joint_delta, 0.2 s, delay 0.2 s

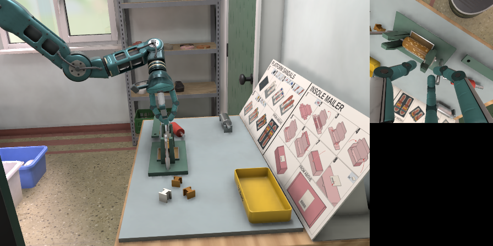R joints -18 35 68 -53 -106 -85, 579 40 1029, 14 -17 -97, -1 98 -18, 30, tips 0 -44 152, 12 7 153, -11 6 153. Torso joints 835. Base. Camera 650 -986 1413, -1 93 -37, 100 -1 -4

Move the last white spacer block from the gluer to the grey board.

R500499487503509512497t500500500i498499499m502499499 B500500500
